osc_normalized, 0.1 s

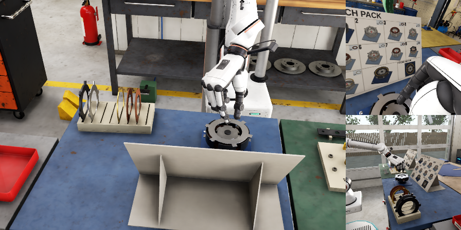R 610 -75 139, 31 16 -94, 61 -79 6, 17, tips 20 31 177, 23 75 178, 9 64 89, -14 61 79, -30 60 72. Base. Camera 1537 -221 850, -79 -3 -61, -4 100 1

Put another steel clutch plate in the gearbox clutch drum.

[0.000, 0.000, 0.000, 0.000, 0.000, 0.000, 0.57, -0.005, -0.064, 0.008, -0.012, 0.097, 0.012, 0.000, 0.006, 0.032, 0.002, -0.008, 0.008, 0.000, 0.000, 0.000, 0.000, 0.000, 0.000]
